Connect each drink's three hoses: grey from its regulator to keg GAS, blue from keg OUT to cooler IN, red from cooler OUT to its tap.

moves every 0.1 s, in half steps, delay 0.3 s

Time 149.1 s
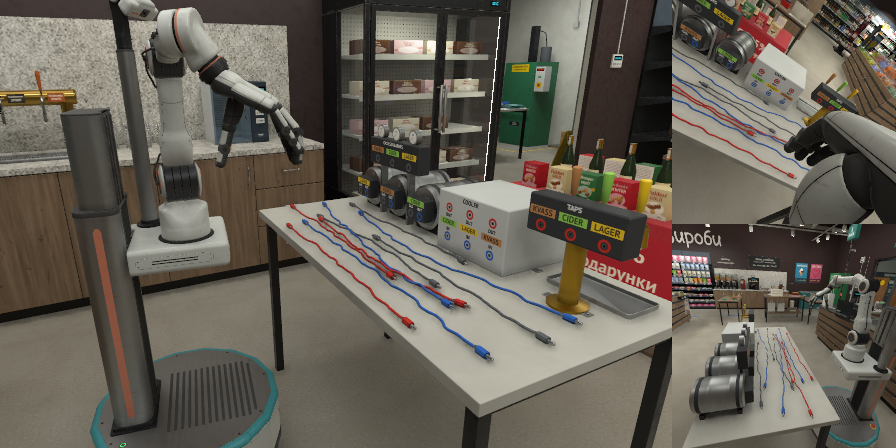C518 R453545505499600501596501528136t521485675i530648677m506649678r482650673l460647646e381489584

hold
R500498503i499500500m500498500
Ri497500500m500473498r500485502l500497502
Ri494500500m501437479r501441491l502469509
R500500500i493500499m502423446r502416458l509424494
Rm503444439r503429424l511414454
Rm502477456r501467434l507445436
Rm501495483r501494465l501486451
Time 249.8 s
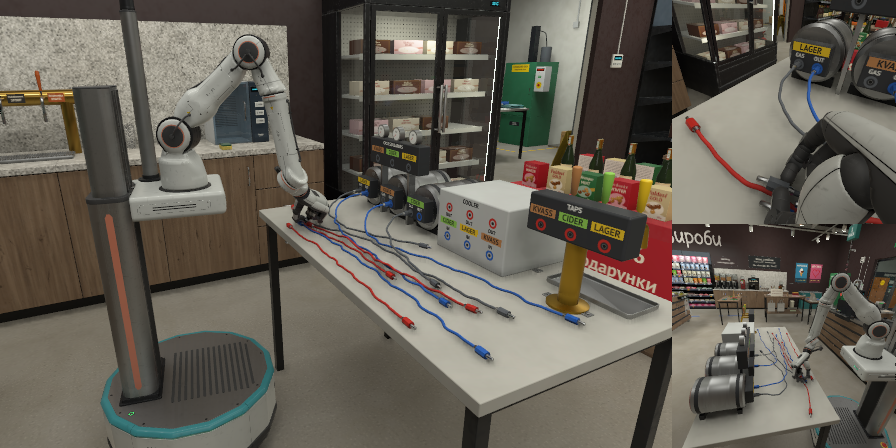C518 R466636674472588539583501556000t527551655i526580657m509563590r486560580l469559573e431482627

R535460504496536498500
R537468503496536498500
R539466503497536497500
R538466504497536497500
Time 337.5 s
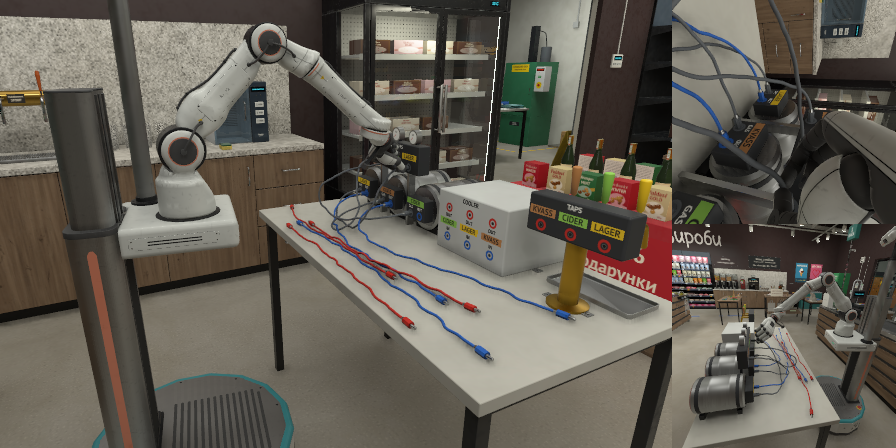C518 R557586657570563533457500590000t525554654i527575656m509561601r486557591l470555581e451481574

R525492510t502523489i504479487m500500496r500501496l500501497
R529492512t502520491i504481489m500500496r500501496l500501497
R530490511t501517493i503483491
R528488511t500515495i502486494m500501498r499502498l500501499
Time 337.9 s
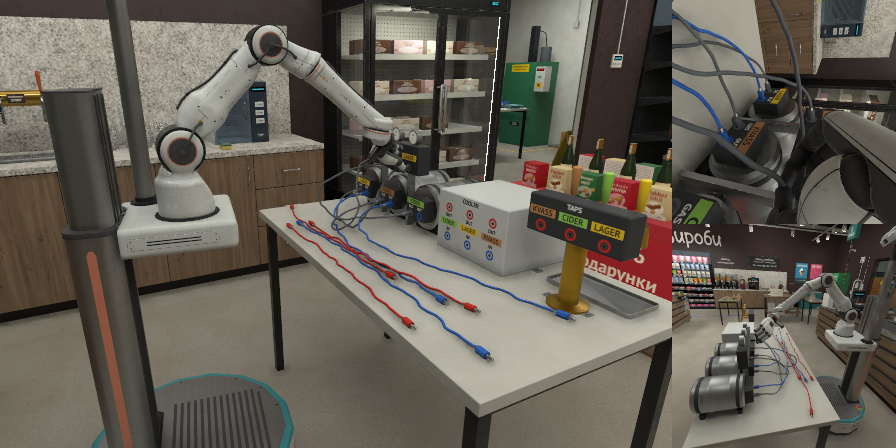C518 R557586658570563533457500590000t526555652i527574654m510562597r486557586l471556578e452482575

R528488511t500512497i502489496m499501500r499502500
R525488513t500509498i501491497m499501502r499501501l500500501
R522488513t499506500i499494499m500500503r500500502l501499502
R516488507t499504501i499497500m500499504r500499503l501499503
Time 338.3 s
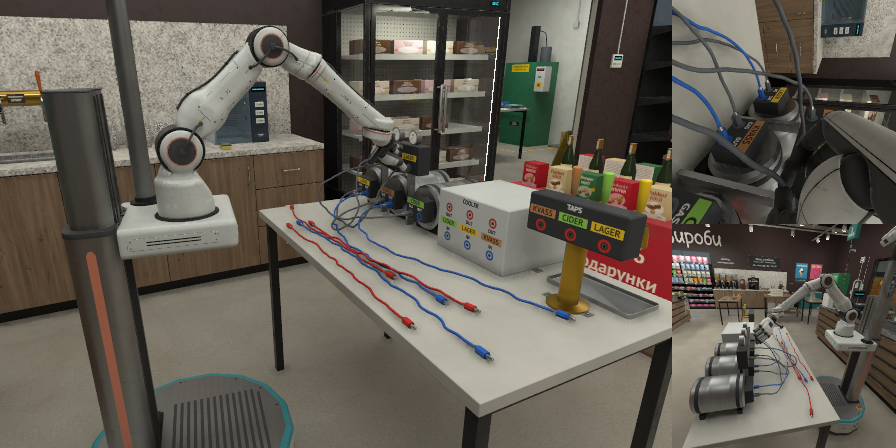C518 R559586658570563533457500590000t527555652i529574654m509562593r486559583l469558575e453483575

R510488502t498503502i499498501m500499504r500499503l501499503
R504490499m500500504r500500503l500499503
R499490496t499504500r500500503
Rm500500502l501500502
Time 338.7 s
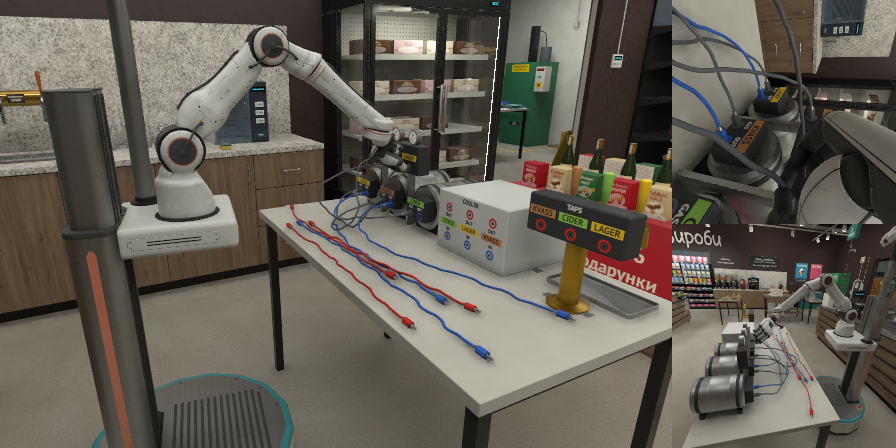C518 R558586659570563533457500590000t526553653i527574655m509562597r486558586l470557578e452482575

R503492497l501500501
hold
hold
R508492501t500505498i501495498
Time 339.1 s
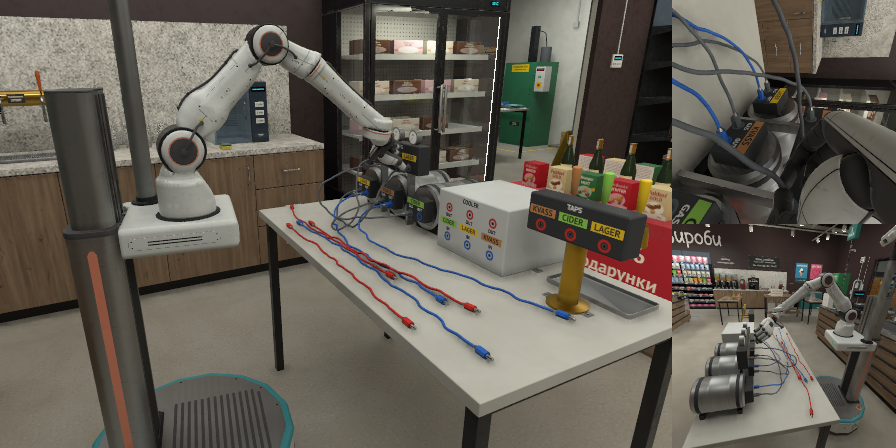C518 R557586658570563533457500590000t525553654i527575656m509562600r486558589l470556581e452482575

R514492501
R518492503t500504499i501496499r500500499
R522492505
R524490506r500499500
R528490508r500500501
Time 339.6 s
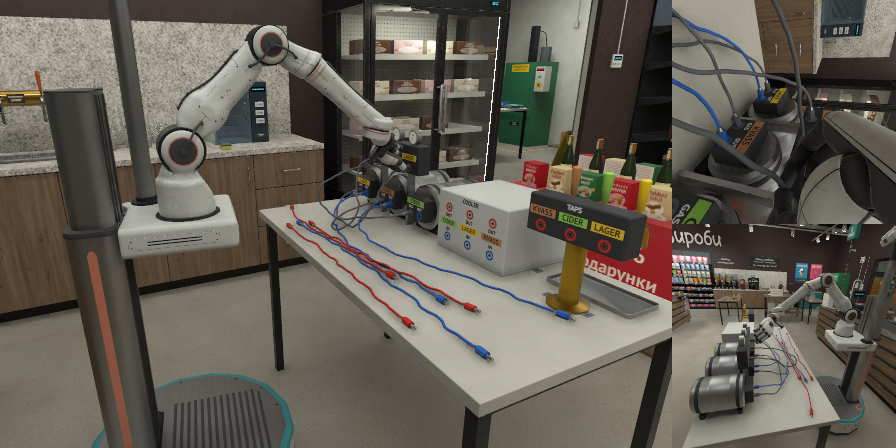C518 R558586658570563533457500590000t526553653i527575656m509561600r486558589l470556581e452482575

R535490510t499504500
R538490510
R536488508t499505501i500495500r500500499
R536488506t499506501i500495500
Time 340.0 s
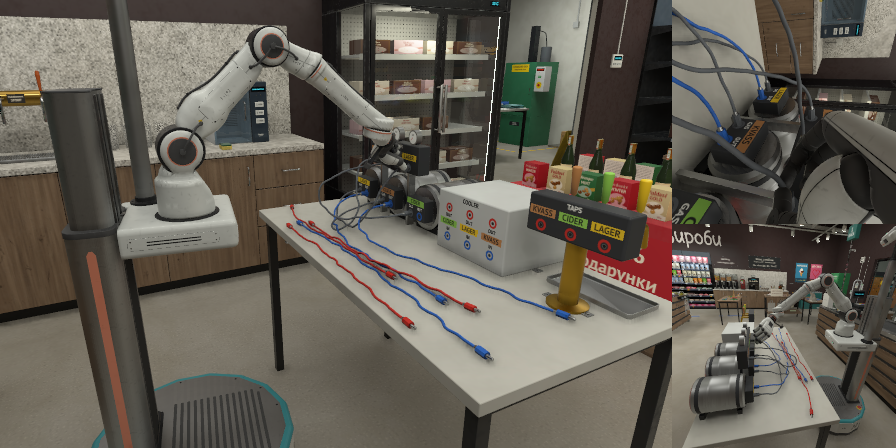C518 R558586659570563533457500590000t526553653i527574655m509561600r486557589l470556581e453483575

R535488507
R533488508t499507500i501493499m500500499r500500499l500500499
R532486512
R531488515
R530488516t499509499i500492498m500500499r500501499
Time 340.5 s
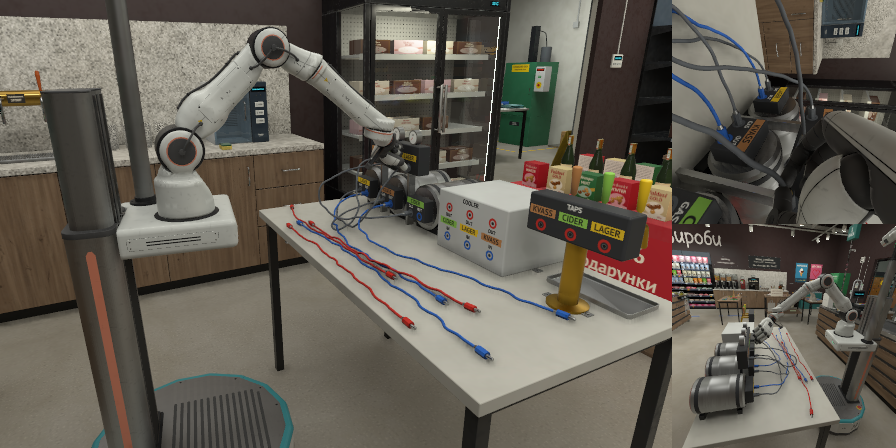C518 R559586659570563534456500590000t526554651i527575654m509562600r486558589l470556581e453484575

R529488515
R521488509
R511486501t499511499i501491498m500501499r500500499l501501499
R503488497
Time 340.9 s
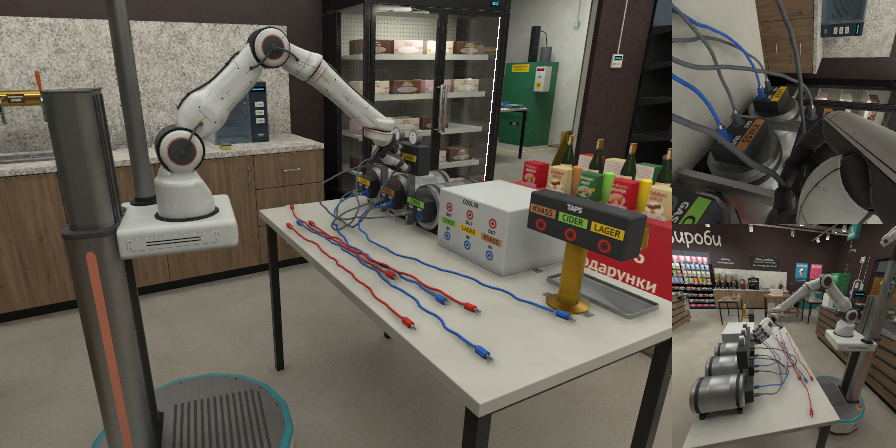C518 R559586659570563533457500590000t527553651i527574654m509562599r486558588l469556580e453484576

R496490495t500512497i502489496m500500499
R497490497t500512496m500500499r499500499l500500499
R502492499t500509497i502491496
Rt499506498i501494497
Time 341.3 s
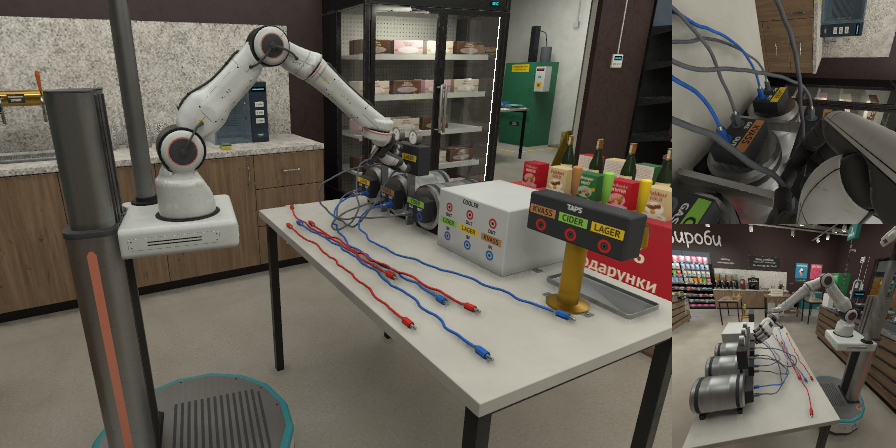C518 R558586658570563533457500590000t526554653i527575656m509562598r486558587l470557579e452482575

Rt499503499i500496498m500500501r500500501l501500501
Rm500500502r500500502l501499501
Rt499501499i500500499m500500503r500500503l501499502
Rt499497500i499506500m499499505r500500503l500500502
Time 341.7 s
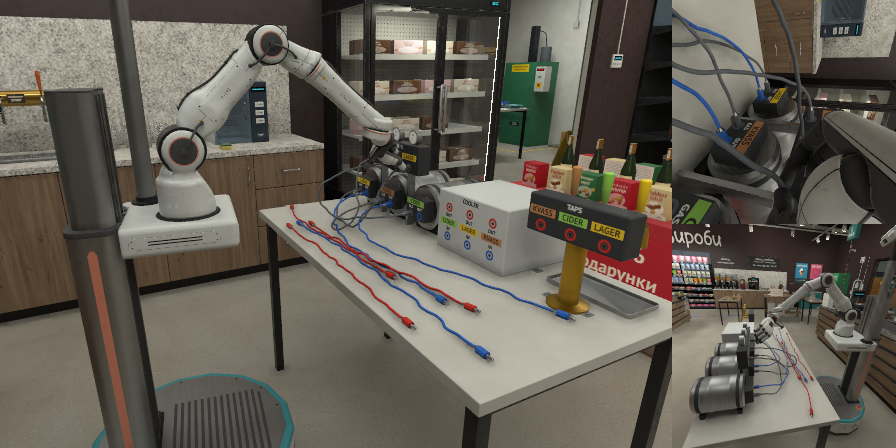C518 R557586658570563533457500590000t526553654i526575656m509562597r486558587l470557579e452482575

Rt499494501i499510501m499499505r500500503l500500502
Rt499493501i499510500m500499504r500500503l500500502
Rt497492501i499506500m500501503r500500503l500500502
Rt498495501m500501502l500500502
Rt499499500r500499502
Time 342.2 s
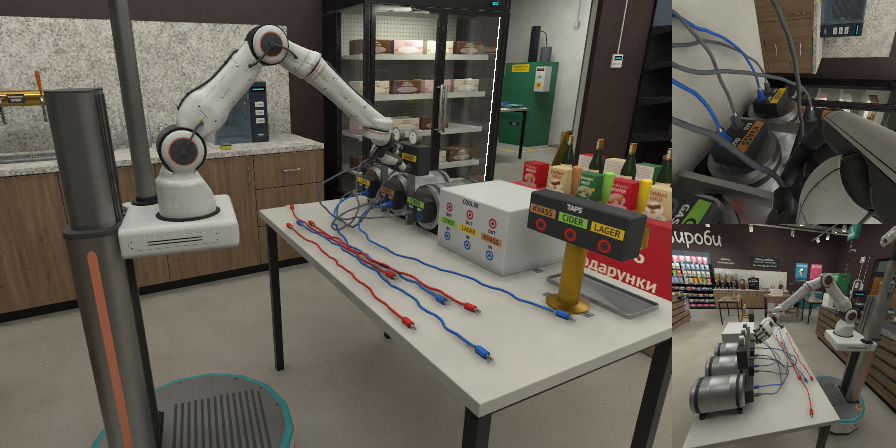C518 R558586658570563533457500590000t527552653i526583657m509561603r486558590l469556581e452482575

R496494495t500499500i500502500l501499501
R488474492500504500500t500496500i499505500l501499501
R482456482500508500500
R484466448500518500500
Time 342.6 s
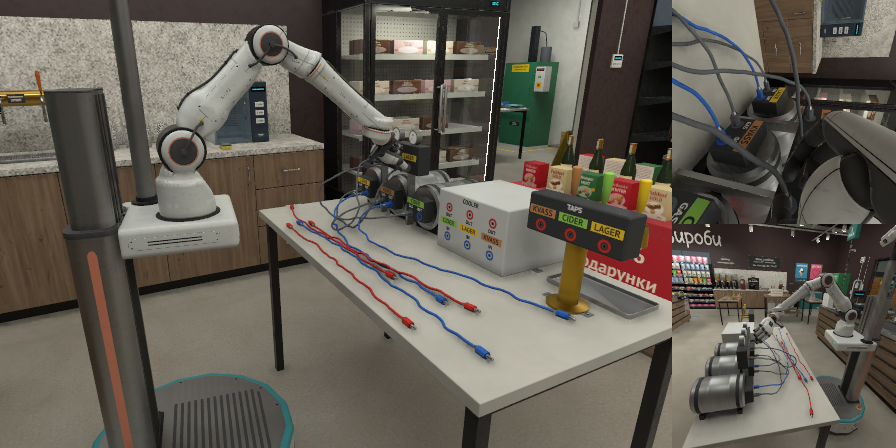C518 R558585658570563533457500590007t524545654i525587656m509562605r486557593l469556584e451482575

R492494414500526500500
R501514399500530500500
R507522394500532500500
R507528394500534500500
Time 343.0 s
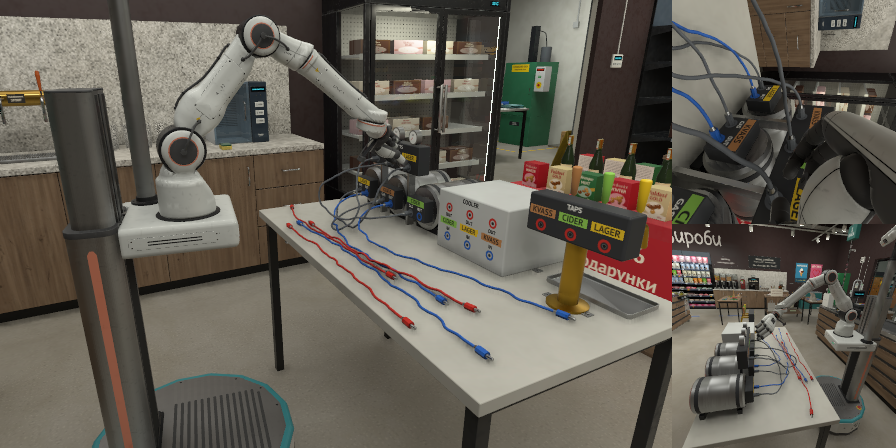C518 R555579650573563526466500594014t524542655i524592656m509562605r486557594l470555584e444474570

R505528395498534501500
R505526395497532500500
R507526394499532498500
R507528394499534498500
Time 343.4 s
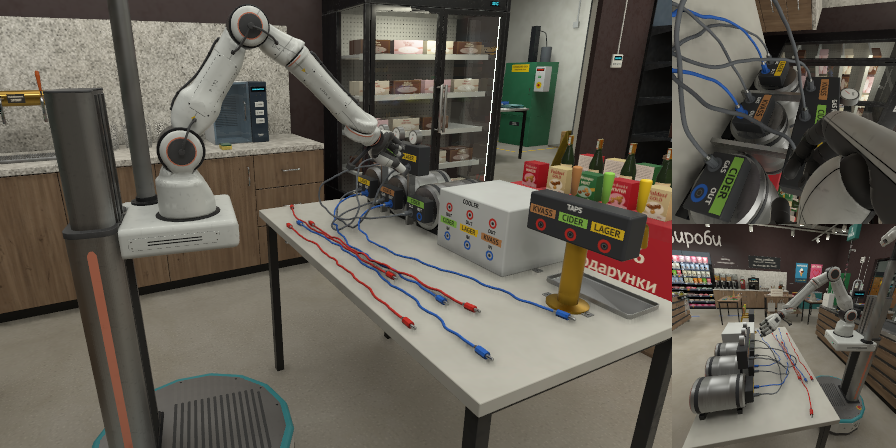C518 R557584627577563509489499599014t524541655i524592656m509562605r486557594l470555584e440471564

R508528396497534500500
R508526396498534501500
R508526396500532500500
R507526394499532498500
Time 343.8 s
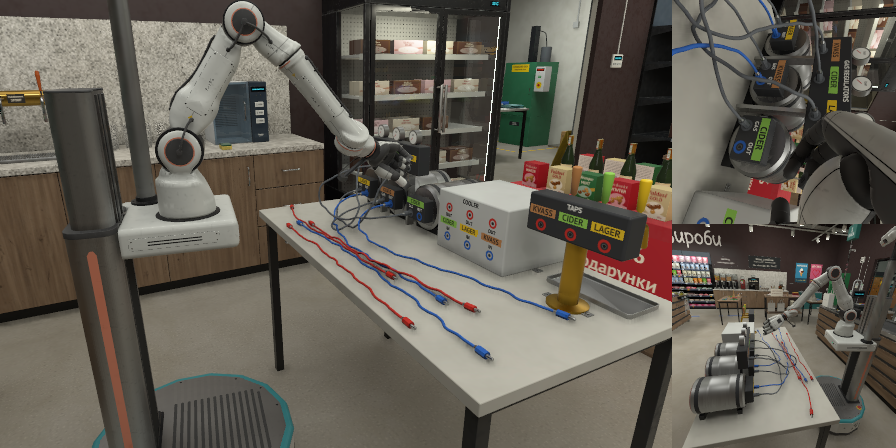C518 R558591603577563490513499599014t524541655i524592657m509562605r486557594l470555584e440470560

R508526396497534500500
R509526397497534500500
R509526394497534500500
R509526394497532500500
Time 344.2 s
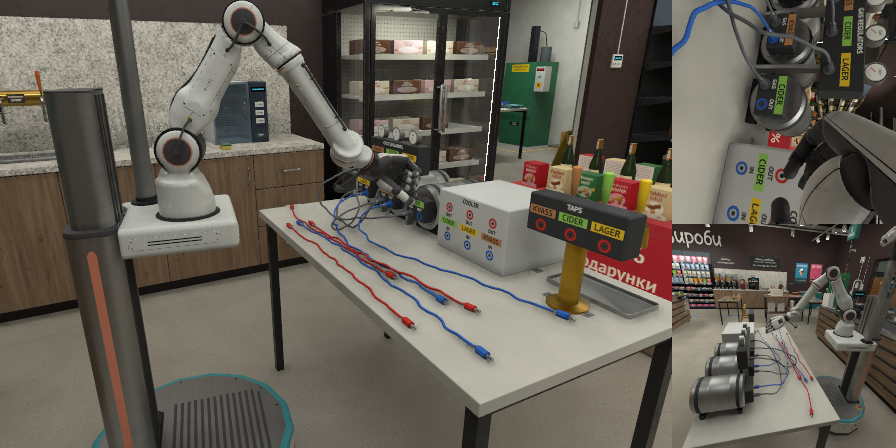C518 R559597580572563473536499593014t524541655i524592657m509562605r486557594l470555584e442470556

R509526394499532498500
R509526394499534498500
R509526394497534500500
R511526396497532500500
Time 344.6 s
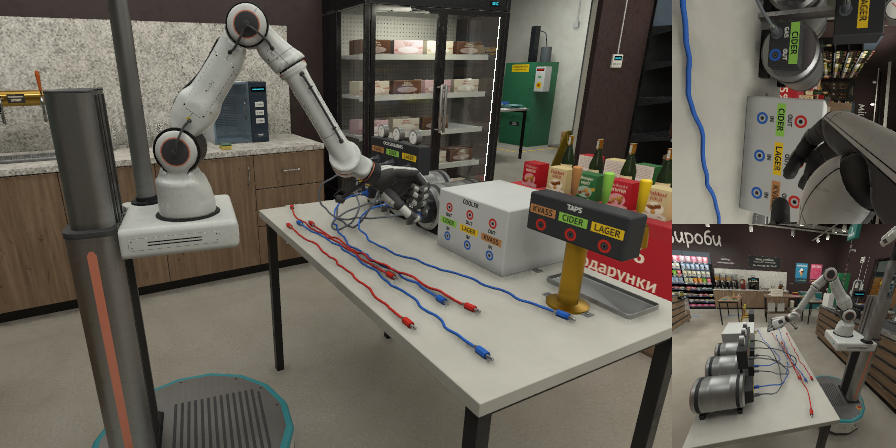C518 R561602560565564458555500584014t524541655i524592657m509562605r486557594l470555584e445472553

R511526396499532498500
R511524396497532497500
R511526396496534498500
R511538406497532500500
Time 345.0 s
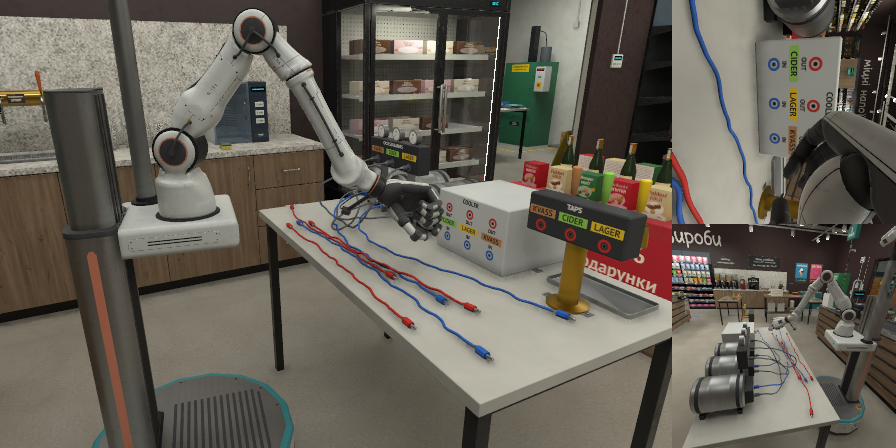C518 R563608536552564444573500568014t524541655i524592657m509562605r486557594l470555584e450476549

R509552418499528498500
R505556451499520498500
R501550483497510500500
R498528501497504500500
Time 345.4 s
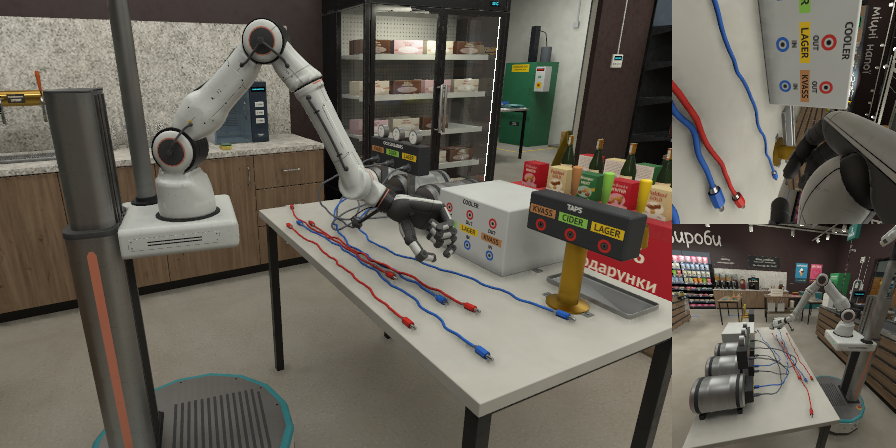C518 R564617511536564432588500547014t524541655i524592657m509562605r486557594l470555584e460485543

hold
hold
hold
R500500500
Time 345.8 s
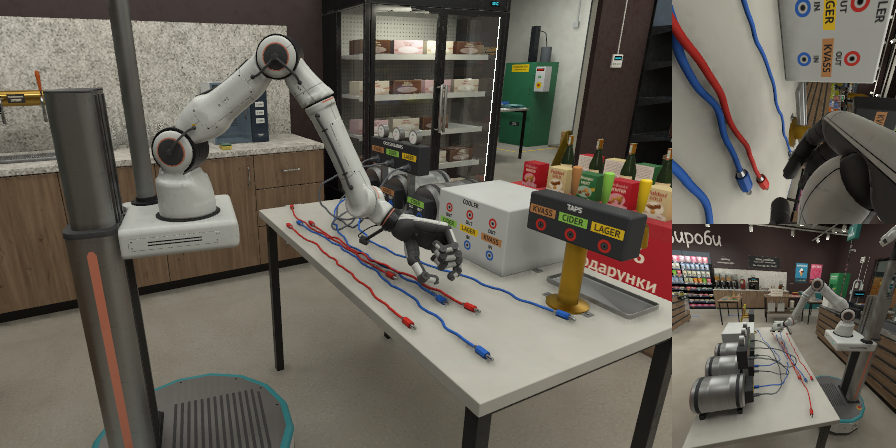C518 R564626507531563429592501540014t524541655i524592657m509562605r486557594l470555584e464491542

hold
R497510500499500498500
R494528502497500497500
R493546504496500498500
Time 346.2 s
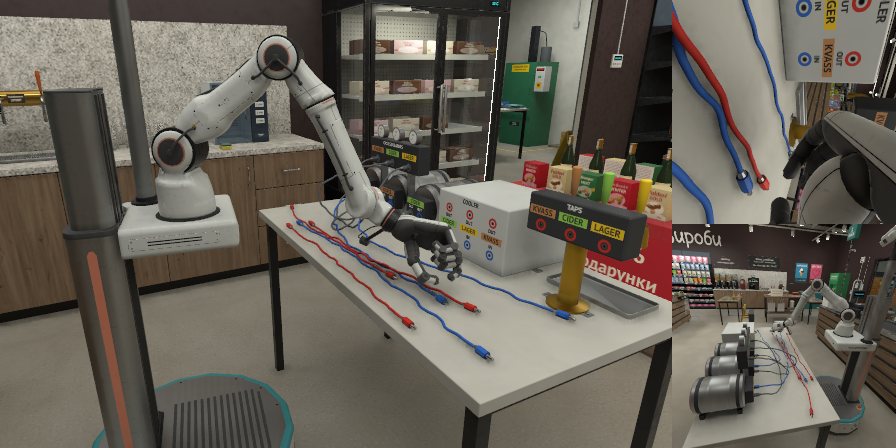C518 R565626507531563429592501540014t524541655i524592657m509562605r486557594l470555584e465491543

R494552502495502497500
R496546501
R496536501499500498500
R498520501
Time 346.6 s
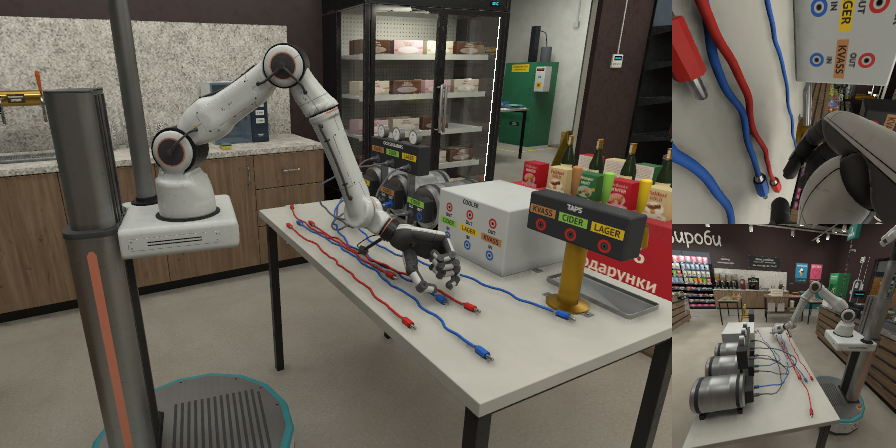C518 R564633507531561427592500540014t524541655i524592657m509562605r486557594l470555584e468495543

hold
Rt500506500i500498501
Rt500508500i500496501
hold
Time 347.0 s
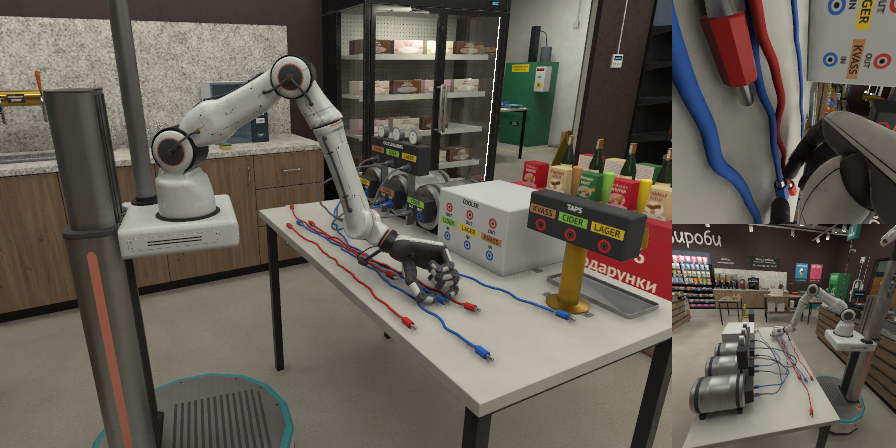C518 R564639507532560427592499539014t524541655i525591656m509562605r486557594l470555584e472502543

Ri501495500
Ri501495500
Ri501495500
Rt500502500i500500499
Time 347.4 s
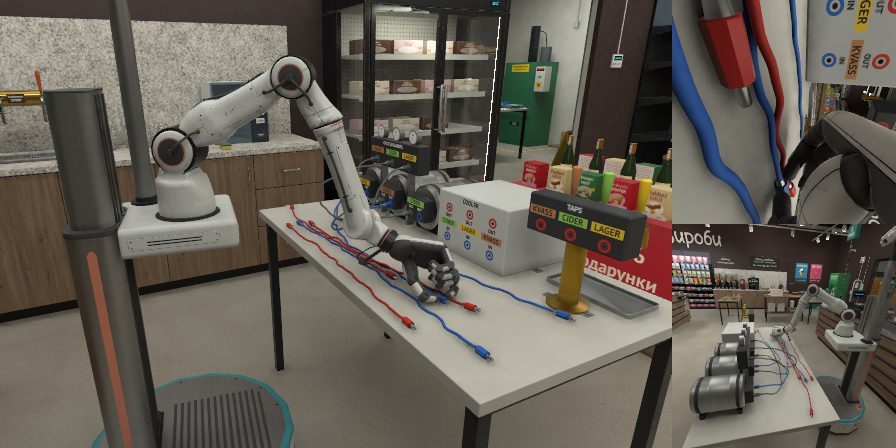C518 R564638508533560427592498540005t524549655i525589657m509562605r486557594l470555584e472502543

Rt500503500i500500499
hold
Rt500503500i500499500
Rt500503500i500500501
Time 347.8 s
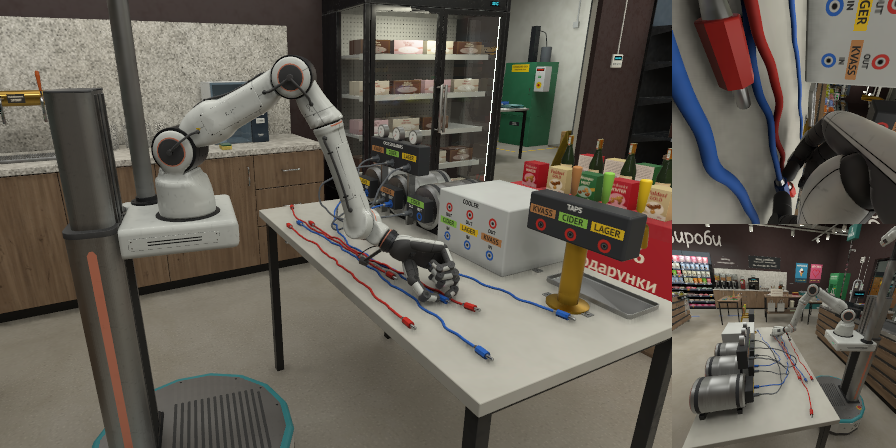C518 R564639508533560427592498540003t524551655i525589656m509562605r486557594l470555584e472502543

hold
Rt501503498i501495498m500500499r500500499
Rt502514492i503483492m500500496r500501496l500501497
Rt504524485i505474485m500499495r500500496l501501496
Rt504526484i506472484m500500495r500500496
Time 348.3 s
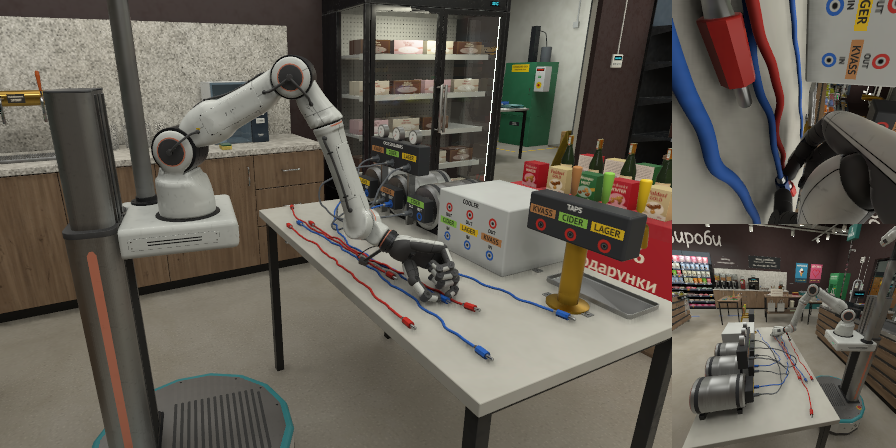C518 R564638508533560427592498540001t524554655i525589657m509562605r486557594l470555584e472502543

R492508499498500504500m500500495r500500496l501501496
R489512502m500500496r500500496
Ri506471483m500500496r500501496l501501497
Rm500500496r500501496l500501497
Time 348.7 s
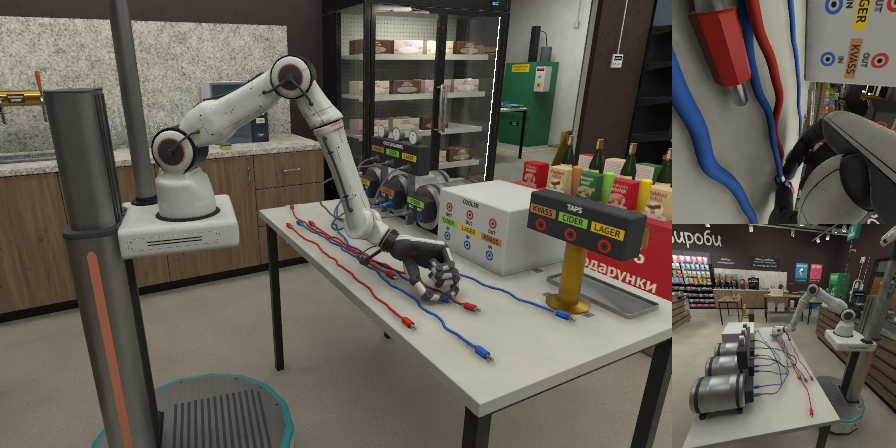C518 R565638507533560427592498539000t524556653i526588656m509562600r486557589l470556581e472502543

hold
R492504499m500500496r500501496l500501497
R492488499
R493468498t505526484m500501497r499501497l500501497
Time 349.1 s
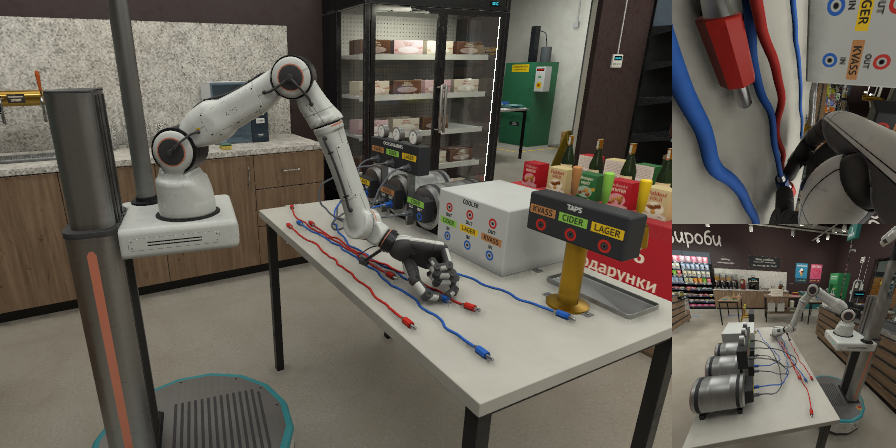C518 R565638508532560426592499540000t524556653i525588656m509562594r486558584l470558576e472502543

R497454500
R497454500m500502498r499502498
R498472501
hold
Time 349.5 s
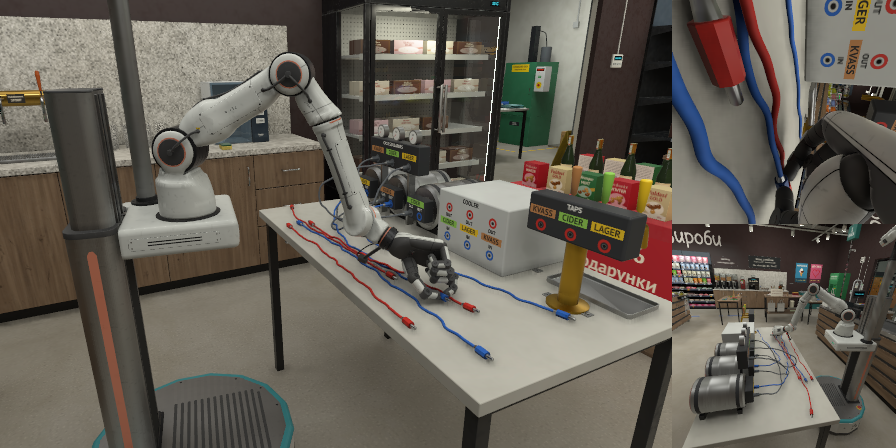C518 R564634507532560426592500540000t524556654i525587657m509562591r486559581l469559573e469497543

hold
R499498498
R497492500
R497472503500494500500
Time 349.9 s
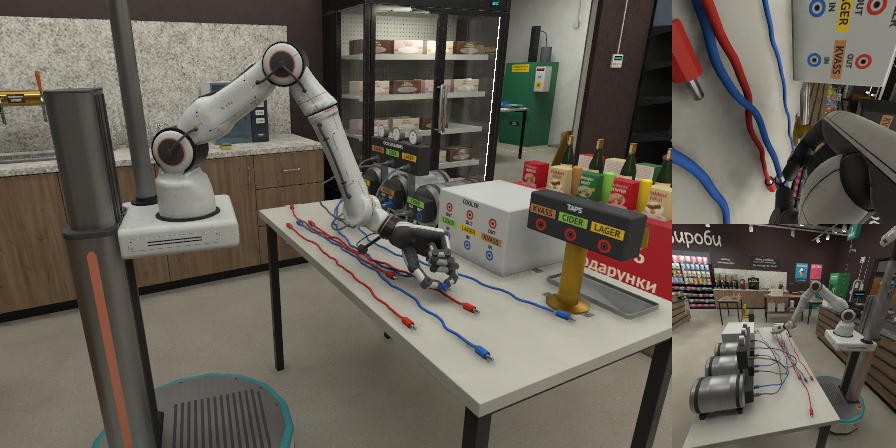C518 R564630508532560426592500540000t524556654i525587657m509564589r485560580l469559572e467495544

R499448508500486500500
R502428517501476502500
R502418527503468503500
R503416531503464503500
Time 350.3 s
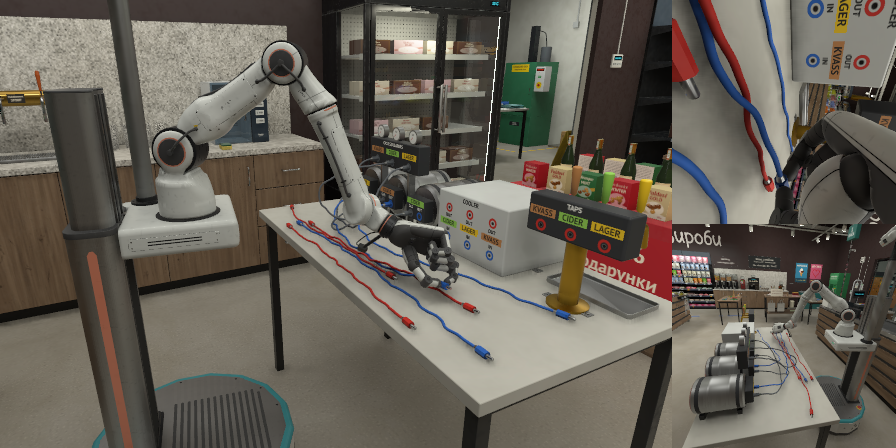C518 R564626508534559427590501543000t524556654i525587657m509564589r485560580l469559572e464490543

R503420531503464503500
R504426526503466503500
R504428526503468503500
R504434526503470503500
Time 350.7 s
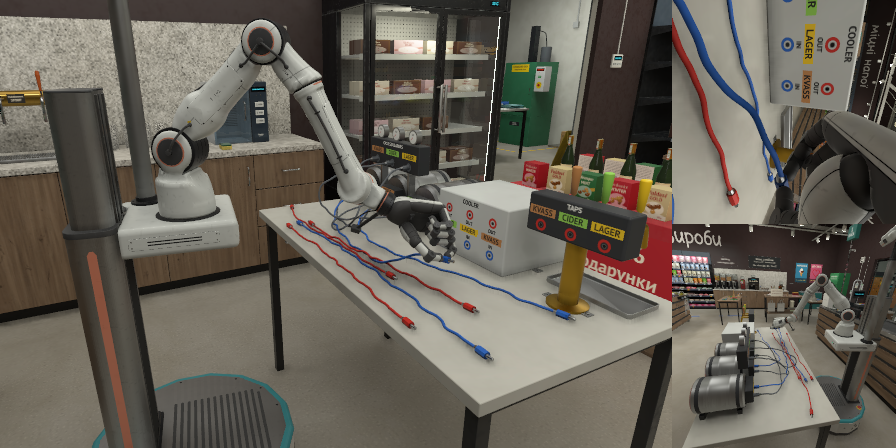C518 R566609515549560437578502563000t524556654i525587657m509564589r485560580l469559572e452478541

R505442527503468503500
R506448529503468503500
R507458533504466505500
R510466539504462505500
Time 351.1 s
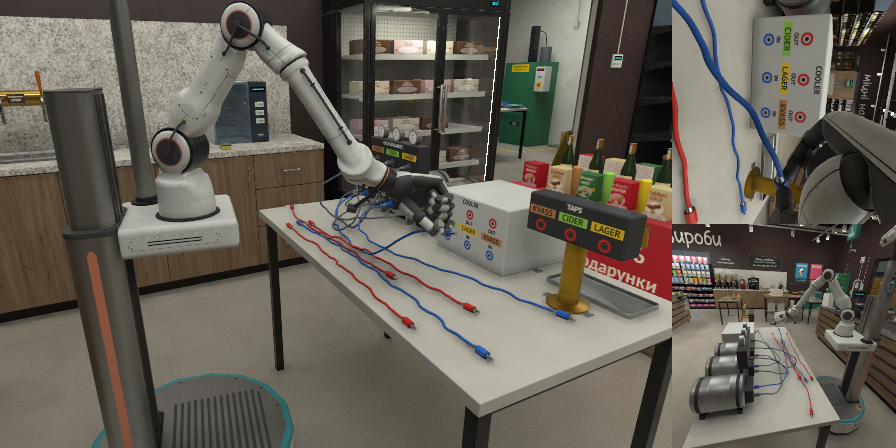C518 R567595522562562451561503579000t524556654i525587657m509564589r485560580l469559572e443472540

R510484542503462503500t504520489i504480489r500501499
R512500545503462503500
R511510538503468503500t499495504i499501504m500498517r500497514l501496512
R506508519t500497504i500499504
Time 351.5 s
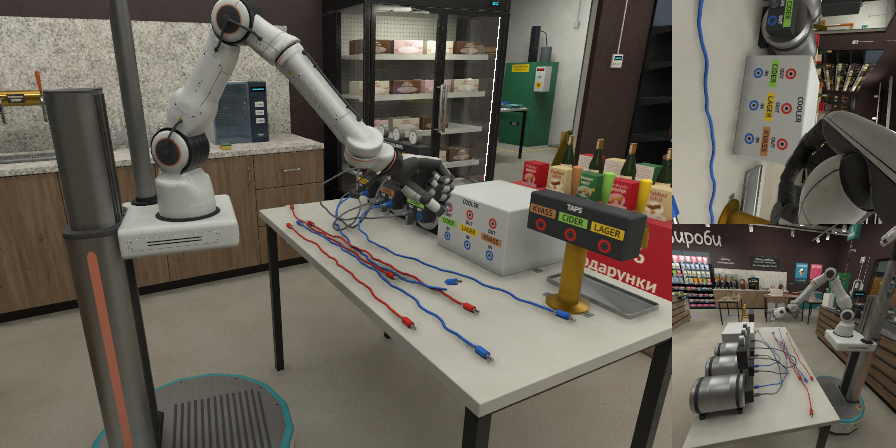C518 R570586530571564469538503592000t525563650i527578652m509564589r485560580l469559572e442471538

Ri500498503
Ri500496500
R497498500500500500500t501505497i501494496m500500499
R499510493500506500500t501504498i501496497m500500499
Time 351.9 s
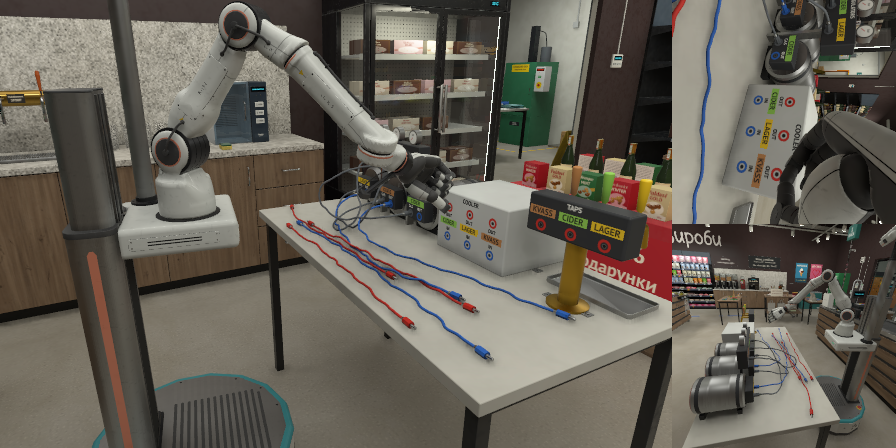C518 R573588537574565482521503598000t524560654i526578657m509561604r486557592l470555583e445474537

R501526483500514500500t500499499i500500499
R502544472500524497500t500494500i499503500m500500501
R503556461500532497500t500493500i499504500
R503562455500536497500
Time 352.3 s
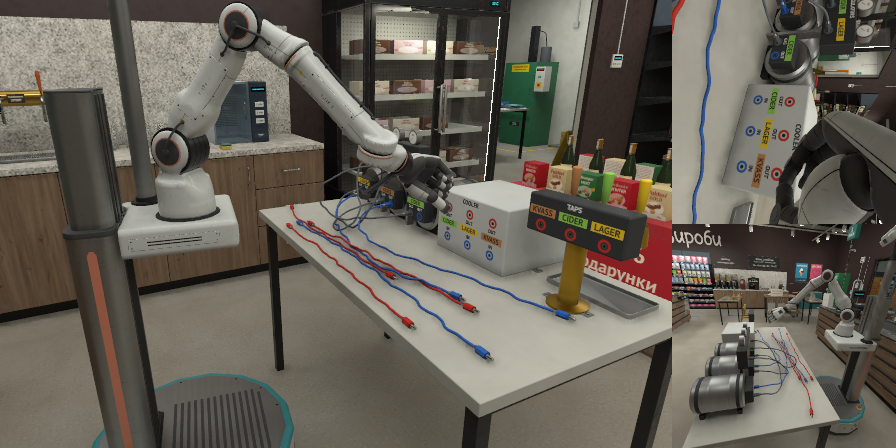C518 R573590536573565480524502597000t525560654i527577656m509562605r486557593l469555584e447475536

R503566455499536496500
R503566455497536497500
R504566452499538498500
R503566455499538496500
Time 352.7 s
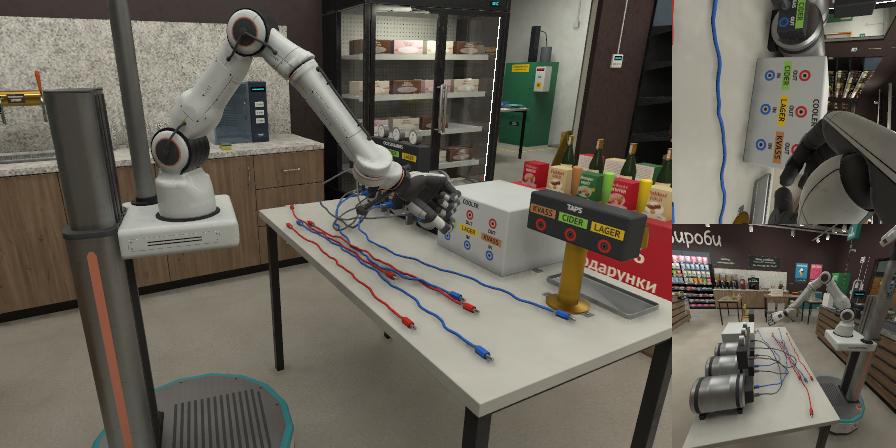C518 R574602527567565464547501588000t524553654i526580656m509562606r486557593l470555584e453480536

R503572458499536496500
R502566472497526497500
R500556487497516500500
R497532500497508500500
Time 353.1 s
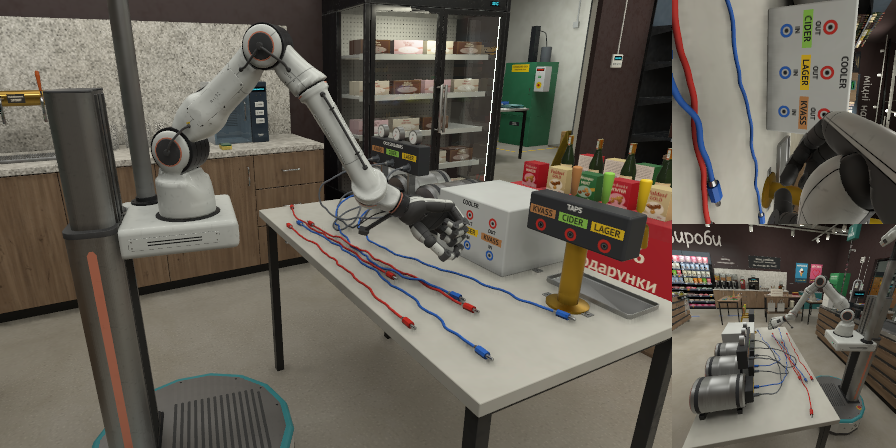C518 R574618516556564447569500572000t524553654i526581657m509562606r486557593l470555584e462489536

R498512501
R498498501
hold
hold
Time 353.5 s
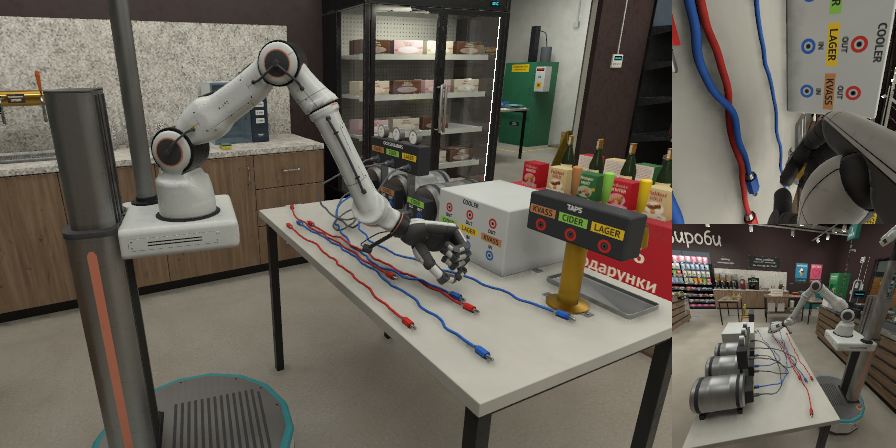C518 R574628513550563441576501565000t524553654i526581657m509562606r486557593l470555584e467495537

hold
hold
R500498503
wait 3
R499506498495500504500
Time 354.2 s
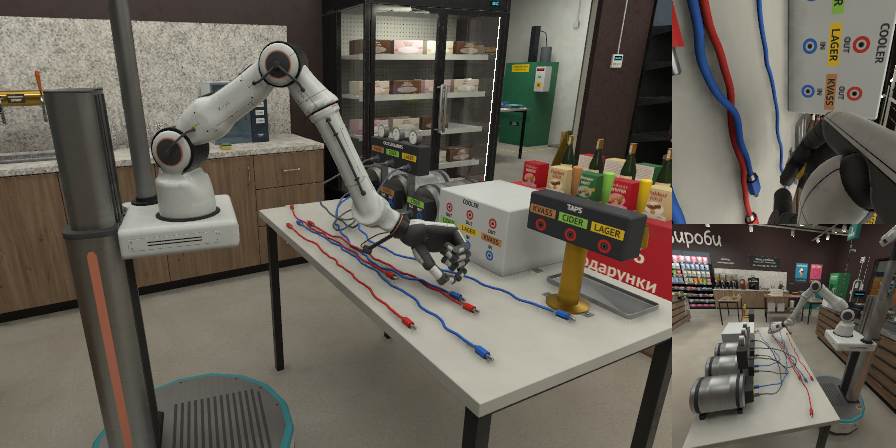C518 R575628513550563440576501565000t524553654i526581657m509562606r486557593l470555584e467495537

R500516497491500511500
R502528499488500513500
R502532499488500513500
R499530498492500509500
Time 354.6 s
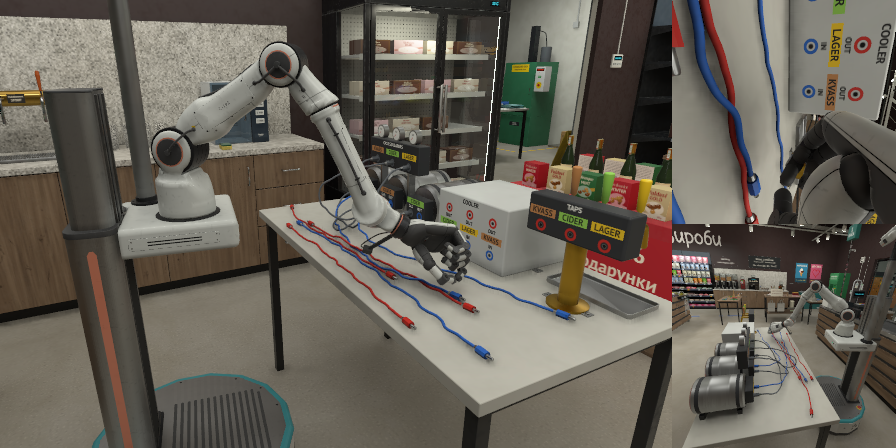C518 R575629513549563440576502565000t524553654i526581657m509562606r486557593l470555584e467495538

R501522502
R508512512498494501500
R518502521500490500500
R525498526500490500500t500501500
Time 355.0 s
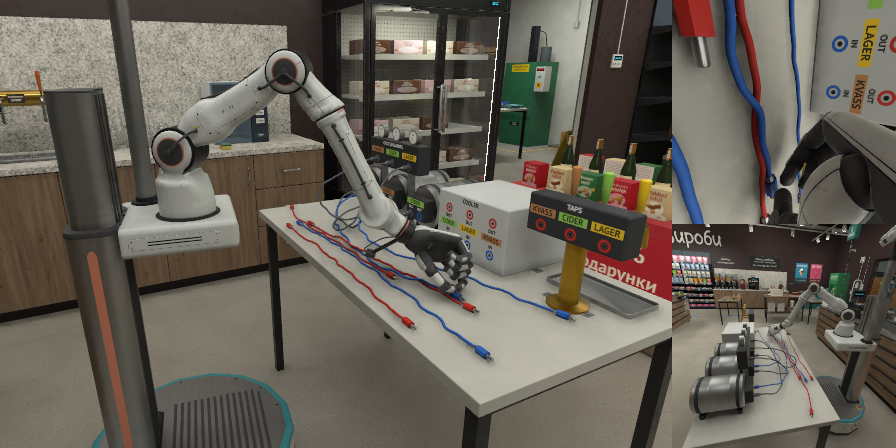C518 R575636512543562435575515564000t524553654i526581657m509562606r486557593l470555584e470500539

R526498528500490500500t500502500
R528498529502488499500
R528498529502488499500
R525498526502488499500t501503499i500499500
